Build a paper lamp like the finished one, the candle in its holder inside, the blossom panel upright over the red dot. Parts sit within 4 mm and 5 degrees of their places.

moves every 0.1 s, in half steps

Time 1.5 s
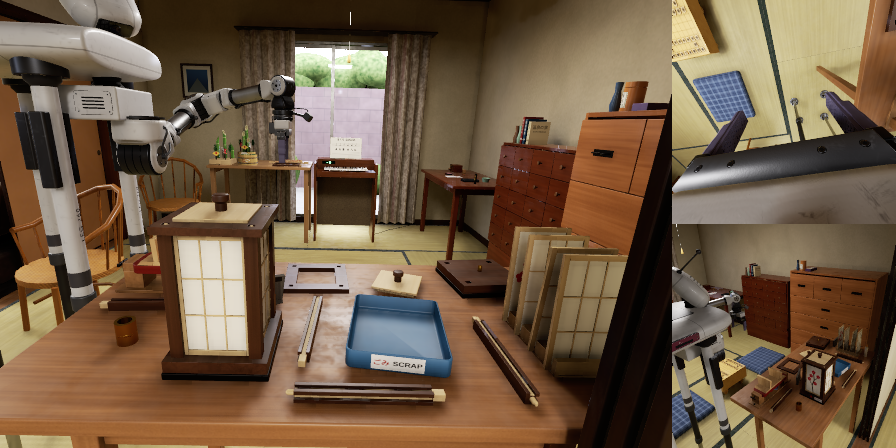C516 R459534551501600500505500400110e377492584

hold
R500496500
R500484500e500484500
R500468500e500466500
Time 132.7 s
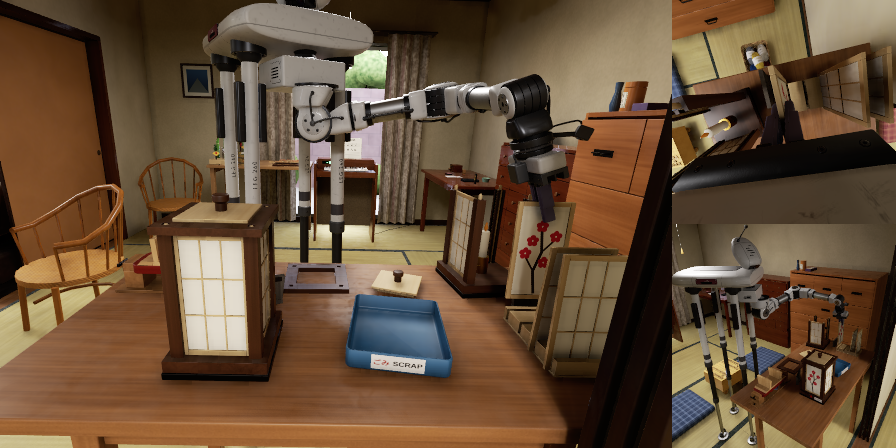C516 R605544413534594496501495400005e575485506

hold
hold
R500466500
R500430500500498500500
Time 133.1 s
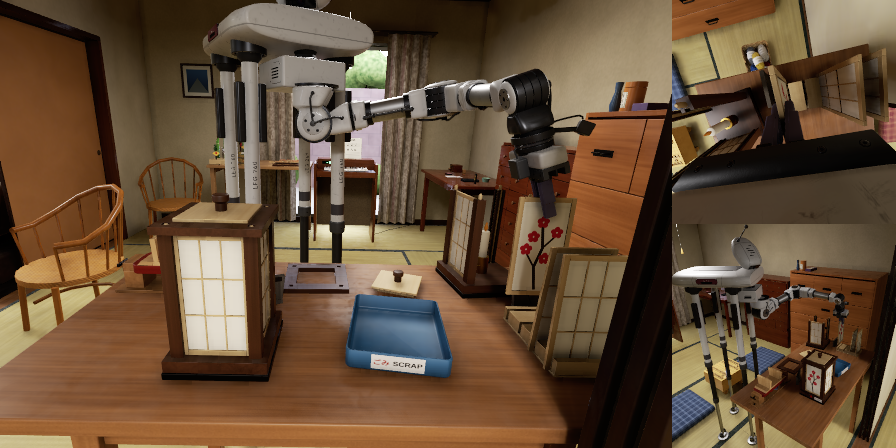C516 R605540413534594496501495400005e575484506

R500402502500496500500
R498394502502496500500
R498388504e485454490
R497388506502498500500
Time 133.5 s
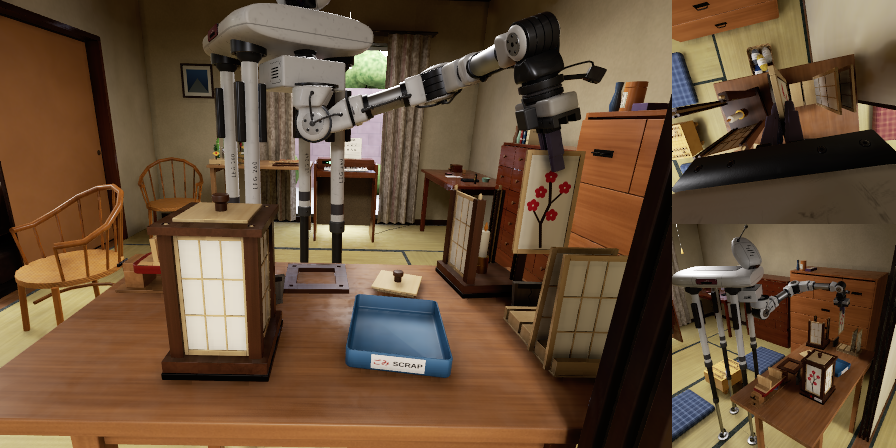C516 R605518414534594497503496400005e572474505

R497390514502496500500
R496390522
R494396538502496498500
R492408557
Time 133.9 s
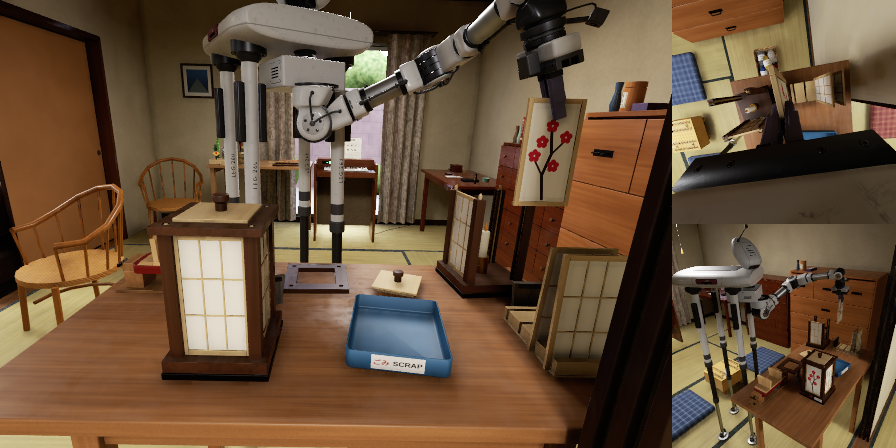C516 R604498418534594499505497400005e568464506

R490430579502496500500
R488450595
R485472605502496500500
R482488609e495498602
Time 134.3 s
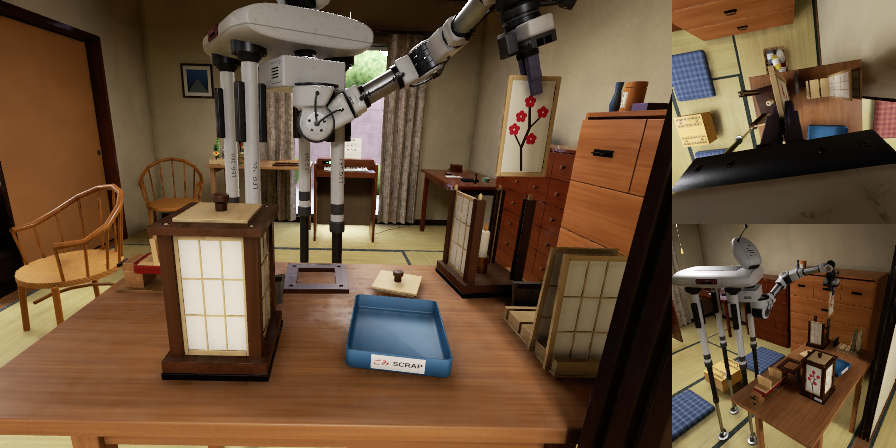C516 R601486440535594501508498400005e566457522

R482500611502496502500e505528599
R484510613502496502500e504536597
R484518611e492530598
R485526603504496500500e484526595
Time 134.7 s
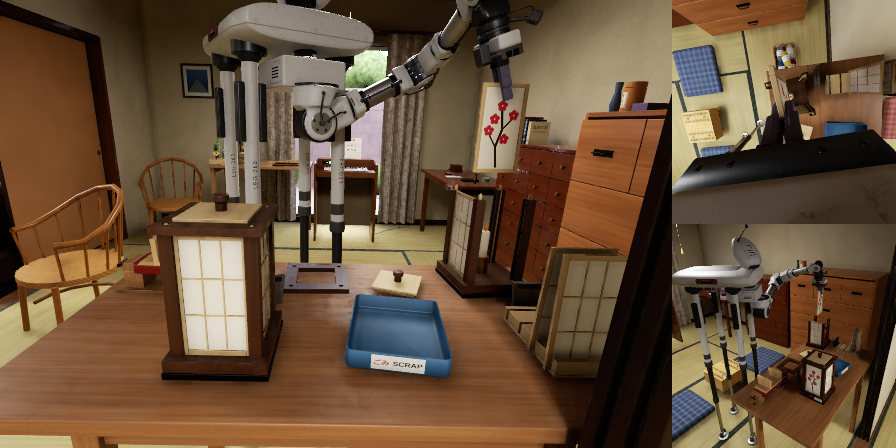C516 R598488463535594502510499401005e565462544

R487534581e484524577
R492540555e482512558
R497528528e486502533
R499512510e493498511
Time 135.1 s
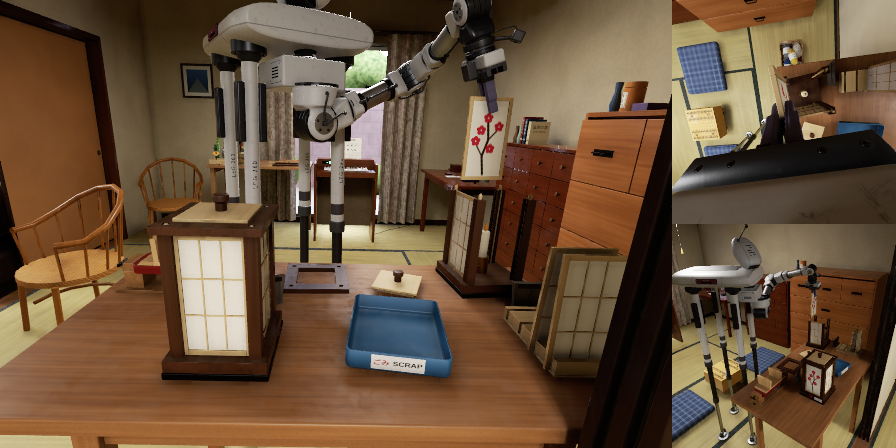C516 R596494473534594504511500401005e562465556

hold
R500502500500498500500
R500500500
hold
hold
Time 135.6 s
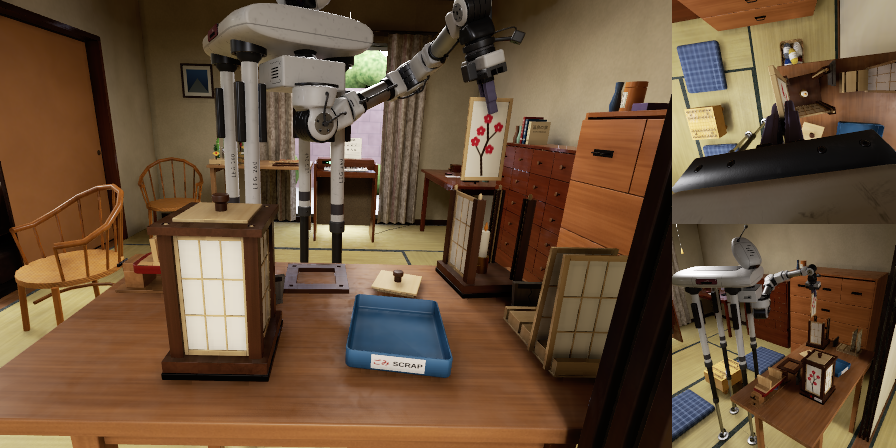C516 R596494473534594504512500401005e561465556

R498508502
R496518504
R498522504
R500520500
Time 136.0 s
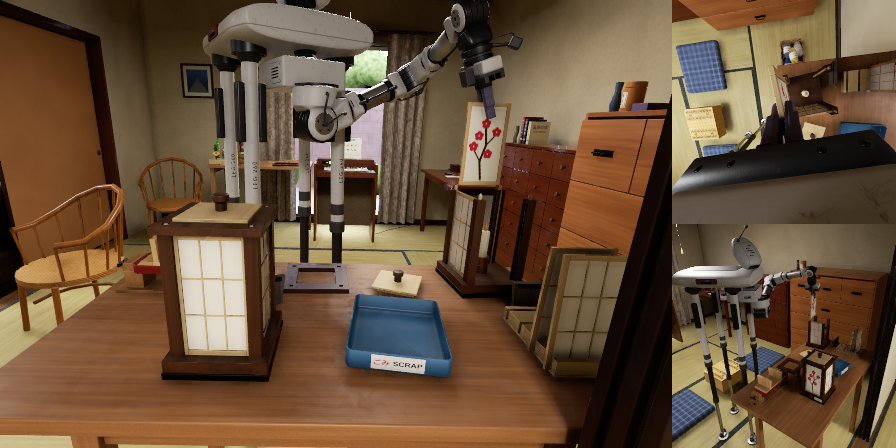C516 R596497474534594504512500401005e562466557

R500516500
R500512500
R500510500
R500510500
